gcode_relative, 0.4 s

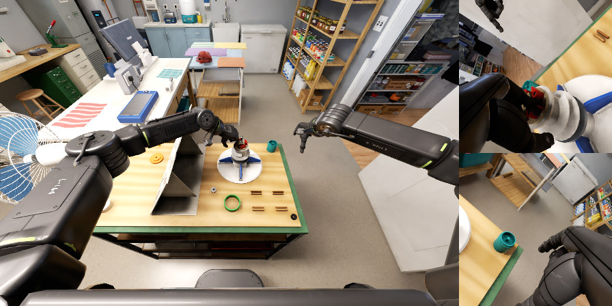R 575 -280 232, 0 0 -100, 100 0 0, 61, tips 13 -11 103, 12 89 104, 6 37 62, -8 34 56, -18 32 50. L 606 -8 182, 18 -2 -98, -16 99 -5, 15, tips 13 -20 105, 13 -59 106, 5 -37 62, -9 -34 56, -18 -33 50. Base. Head 0 49. Camera 133 -1 667, 66 0 -75, 0 -100 0

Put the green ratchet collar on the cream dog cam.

T2 G91 G1 X0.9 Y-1.1 Z0.0 A0.0 B0.0 C0.0 S15.1
